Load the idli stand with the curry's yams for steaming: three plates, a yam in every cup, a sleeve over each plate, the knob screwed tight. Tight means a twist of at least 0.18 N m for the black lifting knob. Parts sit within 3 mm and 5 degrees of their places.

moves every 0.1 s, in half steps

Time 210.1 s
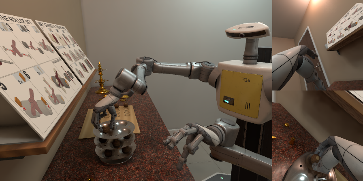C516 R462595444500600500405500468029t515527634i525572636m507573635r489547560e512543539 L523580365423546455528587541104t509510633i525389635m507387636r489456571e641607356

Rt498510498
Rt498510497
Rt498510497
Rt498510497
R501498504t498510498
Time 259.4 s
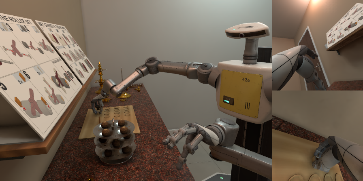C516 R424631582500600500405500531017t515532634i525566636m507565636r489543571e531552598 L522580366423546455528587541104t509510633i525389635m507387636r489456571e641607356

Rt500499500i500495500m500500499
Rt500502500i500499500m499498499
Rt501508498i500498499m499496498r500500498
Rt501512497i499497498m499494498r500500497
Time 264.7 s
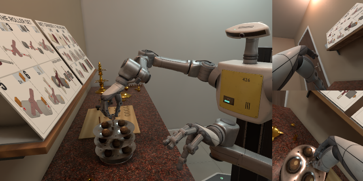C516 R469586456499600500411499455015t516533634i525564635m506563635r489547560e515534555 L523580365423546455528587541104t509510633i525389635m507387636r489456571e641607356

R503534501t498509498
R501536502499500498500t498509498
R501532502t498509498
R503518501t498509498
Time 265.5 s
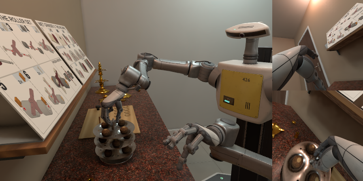C516 R469594456500600500411500455017t515531634i525565636m506563636r489547560e514539555 L523580365423546455528587541104t509510633i525389635m507387636r489456571e641607356

R503498501
Rt500499500i500501499m500502500
Ri500502500
Rt499496500i500505500m500505500
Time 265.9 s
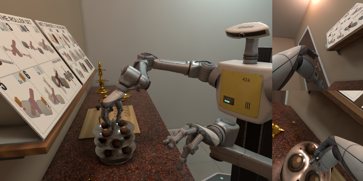C516 R469594456500600500411500455020t515530634i525567635m506565636r489547560e514539555 L523580365423546455528587541104t509510633i525389635m507387636r489456571e641607356

Rt499493500i500509500m500511500r500498505
Rt499495500
Rt500499500m500506500r500499506
Rr500499506
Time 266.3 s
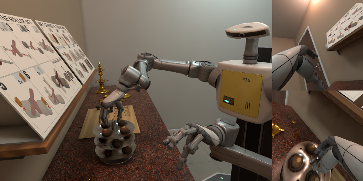C516 R469594456500600500411500455034t514525634i525575635m506575636r489545566e514539555 L523580365423546455528587541104t509510633i525389635m507387636r489456571e641607356

Rr500499505
Rr500499504
hold
hold
R501486502
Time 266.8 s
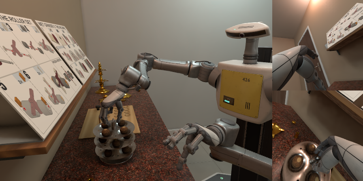C516 R469594456500600500411500455033t514526634i525575635m506575636r489544571e514539555 L523580365423546455528587541104t509510633i525389635m507387636r489456571e641607356

R501474504t500499500i500501500m500501500
R499464513500502500500t499496500i500505500m500505500
R494464528500506500500t499492500i500508500m500508500
R485478555500510500500i500507500m500507500e510486533
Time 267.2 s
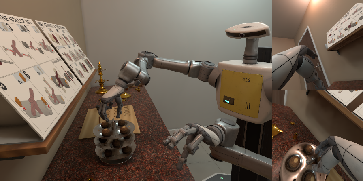C516 R468588459500600500410500457041t514522634i525580635m507580636r489544571e515536557 L523580365423546455528587541104t509510633i525389635m507387636r489456571e641607356

R475494580500514500500e515490550
R466506607500518500500
R461510624500520500500t500499500
R459514633500522500500
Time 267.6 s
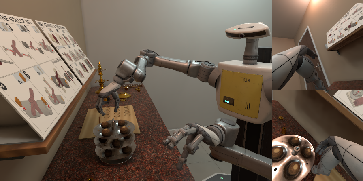C516 R462589478500600500405500467049t513518634i525584635m507584636r489544571e519535571 L523580365423546455528587541104t509510633i525389635m507387636r489456571e640607356

R459514633500522500500
R459514633502522499500e532500567
R459514633502522499500e534496562
R459516633500524500500
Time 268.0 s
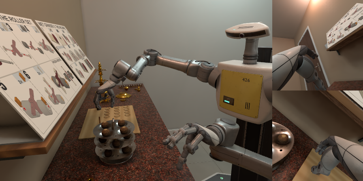C516 R453592506501600500402501483050t513518634i525584635m507584636r489544571e526535587 L523580366423546455528587541104t509510633i525389635m507387636r489456571e641607356

R459518633501524502500
R458518631501522502500
R460518631502522499500
R460520631502522499500
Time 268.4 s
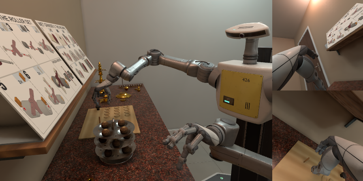C516 R444596533501600499400501499050t513518634i525584635m507584636r489544571e533537597 L522580366423546455528587541104t509510633i525389635m507387636r489456571e640607356

R458520631501524502500e520500525
R460522631501522502500
R460522631501522502500
R460524631501522502500
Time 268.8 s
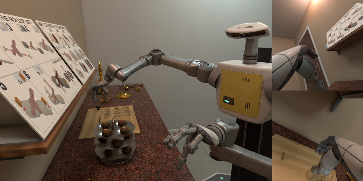C516 R435601560501600500401501514050t513518634i525584635m507584636r489544571e537538603 L523580366423546455528587541104t509510633i525389635m507387636r489456571e640607356

R460524631501524502500
R459526629503522501500
R460528626503522501500
R461526624501522502500e475522479
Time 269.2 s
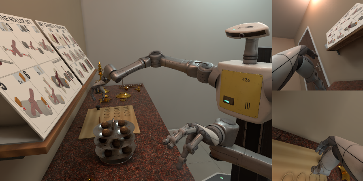C516 R426607587501600500405501530050t513518634i525584635m507584636r489544571e537542603 L522580366423546455528587541104t509510633i525389635m507387636r489456571e641607356

R464528614501520502500
R471534588501516502500
R481544558503512501500
R492540529
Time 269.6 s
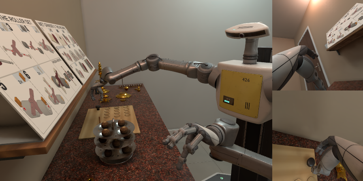C516 R420615607501600499409501541050t513518634i525584635m507584636r489544571e532547598 L522580366423546455528587541104t509510633i525389635m507387636r489456571e641607356

R497532510
R503516501
R503504497
hold
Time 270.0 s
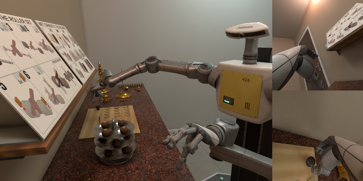C516 R420620608500600500409500542050t513518634i525584635m507584636r489544571e531550598 L522580366423546455528587541104t509510633i525389635m507387636r489456571e641607356

hold
hold
hold
R503496497
hold
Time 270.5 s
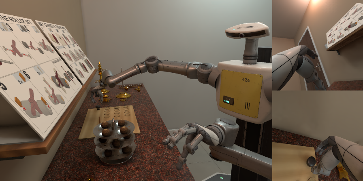C516 R420620608500600500409500542050t513518634i525584635m507584636r489544571e531550598 L522580366423546455528587541104t509510633i525389635m507387636r489456571e641607356

R503494497
hold
hold
hold
R504504499
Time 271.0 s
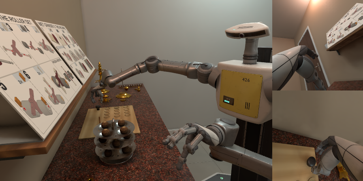C516 R420620608500600500409500542050t513518634i525584635m507584636r489544571e531550598 L522580366423546455528587541104t509510633i525389635m507387636r489456571e641607356

R506514498t500503500i500498500m500498500
R505528496t501506500i500495500m500494500
R506536498
R504532499t501505500i500495500m500494500
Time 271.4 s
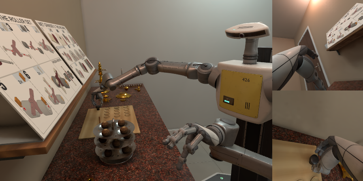C516 R420626607500600500409500542040t514523634i525579635m507578636r489544571e530552597 L522580366423546455528587541104t509510633i525389635m507387636r489456571e641607356

R504522499t501505500i500495500m500494500
R503508497t501505500i500495500m500494500
Rt501505500i500495500m500494500
Rt500501499i500499500m500499499
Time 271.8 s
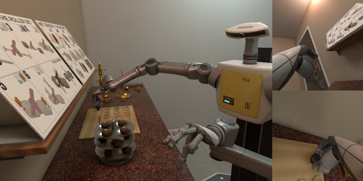C516 R420628607500600500409500542032t514526635i526574636m507573636r489544571e530554597 L523580366423546455528587541104t509510633i525389635m507387636r489456571e641607356

R502498499t501508498i500498499m500497498r500500499
Rt501515496i499495498m500494497r500500497
Rt502519495i499492498m500492497
Rt501517496r500500497
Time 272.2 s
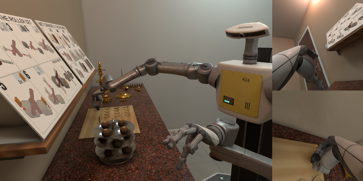C516 R420628607500600500409500542030t515528634i526574635m507573635r489544569e530554597 L522580366423546455528587541104t509510633i525389635m507387636r489456571e641607356

Rt501516496m500492497r500500497
Rt501516496r500500497
Rt501516496r500500497
R504494499t501516496r500501497
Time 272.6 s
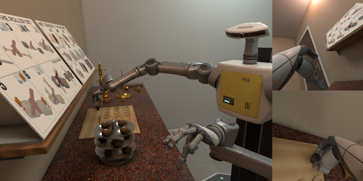C516 R420628607500600500409500542030t515528634i526574635m507573635r489544565e530554597 L522580366423546455528587541104t509510633i525389635m507387636r489456571e641607356

R504484499t501516496r500501497
R504470499t501516496r500501497
R508448486500496500500t501516496
R514434469500490500500t501516496r500501498
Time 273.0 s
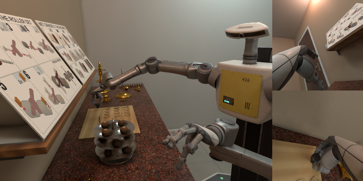C516 R420623606500600500409500541030t515528634i526574635m507573635r489545562e531551598 L522580366423546455528587541104t509510633i525389635m507387636r489456571e641607356

R526434439500478500500t501516496e525456521
R536444409500466500500t501516496r499501499e528456524
R545448387500458500500t501516496e528462524
R549448375500454500500t501516496e522470517
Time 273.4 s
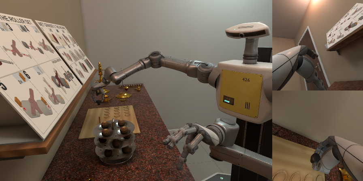C516 R427610587500600501401499517030t515528634i526574635m507573635r489546560e537542604 L523580366423546455528587541104t509510633i525389635m507387636r489456571e641607356

R549450370497452499500t501516496e517476511
R550450368497450499500t501516496e510476503
R550450368497450499500t501516496m500492498
R550452368499450498500t501516496
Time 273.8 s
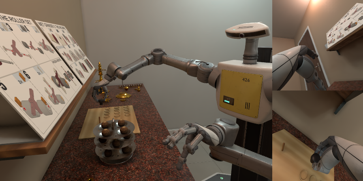C516 R437601560499600500401499483030t515528634i526574635m507573635r488546560e541537606 L522580366423546455528587541104t509510633i525389635m507387636r489456571e640607356

R550454368499452498500t501516496
R550454368499452498500t501516496
R551454365497450499500t501516496
R551456365497450499500t501516496
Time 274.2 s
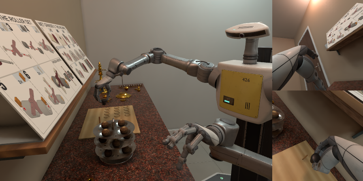C516 R447592534499600500413499451030t515528634i526574635m507573635r488546560e539535603 L522580366423546455528587541104t509510633i525389635m507387636r489456571e640607356

R551458365499450498500t501516496e467490457
R551460365499450498500t501516496e461490448
R551458363499450498500t501516496e458492441
R551460365499450498500t501516496e456494433
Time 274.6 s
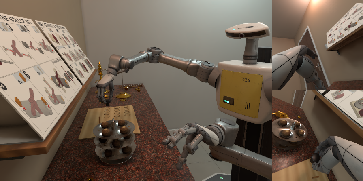C516 R457584506500600501435500424030t515528634i526574635m507573635r488546560e532533594 L522580366423546455528587541104t509510633i525389635m507387636r489456571e640607356

R551460365499450498500t501516496e455496427
R551462365497450499500t501516496e454496419
R550466368498452501500t501516496
R551466369498452501500t501516496
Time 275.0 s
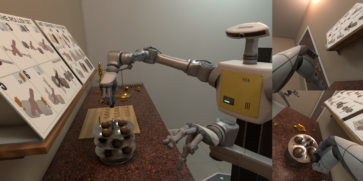C516 R466577479500600500465500406030t515528634i526574635m507573635r488546560e523532579 L522580366423546455528587541104t509510633i525389635m507387636r489456571e640607356

R546470380500456500500t501516496
R539476393499460498500t501516496m499492497e468502403
R520496418500470500500t501516496
R501516442498478501500t501516496
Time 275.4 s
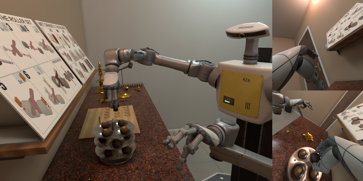C516 R472574459500600501490501400029t515528634i526574635m506573635r488546560e517532561 L523580365423546455528587542104t509510633i525389635m507387636r489456571e640607356

R489526470t501516496
R487526488t501516496
R493514498500500500500t501516496
R498504501t501516496
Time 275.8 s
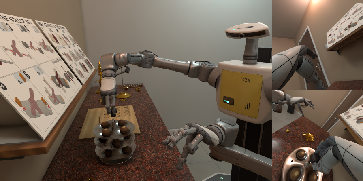C516 R470579456500600500494500400029t515528634i526574635m506573635r488546560e515535556 L522580366423546455528587541104t509510633i525389635m507387636r489456571e640607356

Rt501516496
Rt501516496
Rt501516496
Rt501516496
R503498503t501516496
R502498506t500516496i499492498
Rt500516496
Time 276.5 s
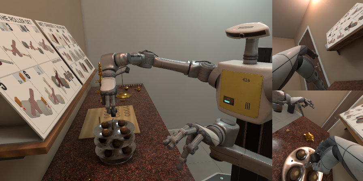C516 R470579456500600500494500400029t515528634i526574635m506573635r488546560e515536556 L523580365423546455528587541104t509510633i525389635m507387636r489456571e640607356

Rt500516496
Rt500516496
Rt500516496
R502502499t500516496
R502510499t500516496
R502516499t500516496
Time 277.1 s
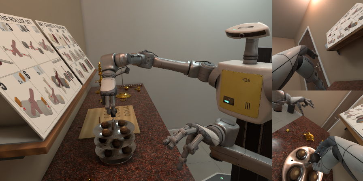C516 R470580456500600500494500400029t515528634i526574635m506573635r488546560e515536556 L523580365423546455528587541104t509510633i525389635m507387636r489456571e640607356

R500518500t500516496
R500516500t500516496
R503514501t500516496
R503510501498508501500t500516496
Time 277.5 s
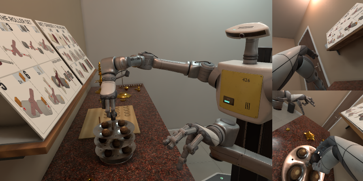C516 R469584456500600500494500400029t515528634i526574635m506573635r488546560e514538556 L523580365423546455528587541104t509510633i525389635m507387636r489456571e640607356

R503504501498526501500t500516496e504488511
R504500500500552500500t500516496
R505500502500576500500t500516496
R503500503500590500500t500516496
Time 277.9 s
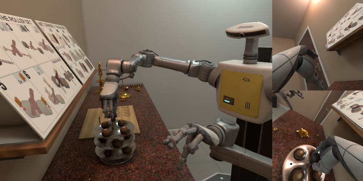C516 R469584456500600500462500408029t515528634i526574635m506573635r488546560e516534560 L523580366423546455528587541104t509510633i525389635m507387636r489456571e641607356

R505500502501594502500t500516496
R504500500501596502500t500516496
R504500500501596502500t500516496
R504500500500596500500t500516496e494488438
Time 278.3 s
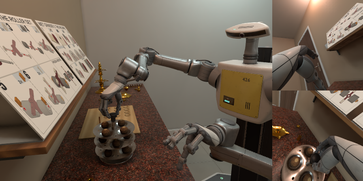C516 R470584456500600500413500451029t515528634i526574635m506573635r488546560e516530556 L523580365423546455528587541104t509510633i525389635m507387636r489456571e641607356

R503500501500596500500t500516496
R503500501501598502500t499516496
R503500501503598501500t499516496e499490402
R503500501502596499500t499516496
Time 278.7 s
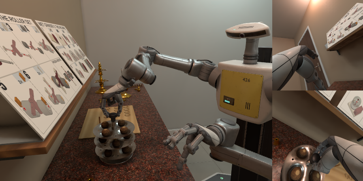C516 R470585456500600499401500516029t515528634i526574635m506573635r488546560e516528541 L523580365423546455528587541104t509510633i525389635m507387636r489456571e640607356

R503500501502596499500t499516496
R503500501503586501500t499516496m500493498e511496404
R504500500503568501500t499516496e519476414
R505498502502544499500t499516496e518476440
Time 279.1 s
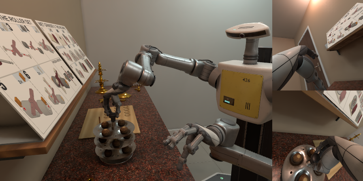C516 R470585456500600499427500568029t515528634i526574635m506573635r488546560e518525524 L523580365423546455528587542104t509510633i525389635m507387636r489456571e640607356

R503498503502522499500t499516496
Rt499516496
Rt499516496
Rt499516496
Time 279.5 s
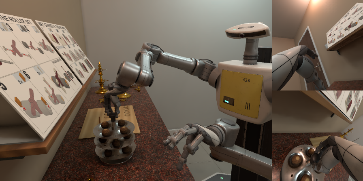C516 R470585456500600500434500575031t515527634i526575635m507573635r488546560e519523520 L523580365423546455528587542104t509510633i525389635m507387636r489456571e640607356

Rt499508498i499496499m500496499
Rt500499500i500499500m500499500
Ri500501500m500501500
hold
Rt500499500i500501500m500501500
Ri500501500m500501500
Rt500498500i500503500m500503500
Rm500502500
Ri500501500m500502500r500499503
Rt500499500m500501500r500499506
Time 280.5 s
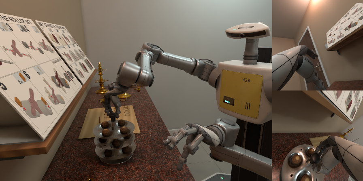C516 R470585456500600500434500575037t514524634i526578635m507577635r488546562e519523520 L523580365423546455528587542104t509510633i525389635m507387636r489456571e640607356

R501498502500488500500
R501498502500468500500r501499506
R501498502498440501500r501499505
R501496504498414501500r501499504e492494580
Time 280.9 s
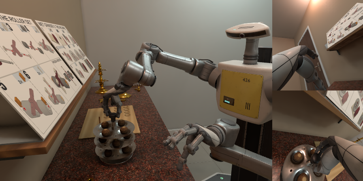C516 R470585456500600500415500552038t514524634i526578635m507578635r489544570e518523526 L523580365423546455528587542104t509510633i525389635m507387636r489456571e640607356

R501498504500398500500
R501498504499390498500r500499501
R501500504497390499500e496518602
R500498504497390499500
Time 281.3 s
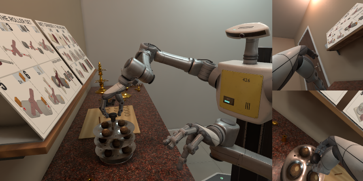C516 R470585456500600501402500479038t514524634i526578635m507578635r489543571e517524546 L523580365423546455528587541104t509510633i525389635m507387636r489456571e641607356

R501498504497390499500e504518578
R501498504497390499500
R499498503497392499500
R498496501496396500500
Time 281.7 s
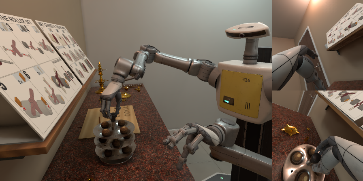C516 R470585456500600502444501417038t514524634i526578635m507578635r489543571e518527559 L523580366423546455528587541104t509510633i525389635m507387636r489456571e641607356

R500496500496406500500t500502500i499498500
R500496500497422499500t501504500i499496500
R502498499497452499500t501504500i500496500
R504498499499500498500t500501500i501500500m500499500
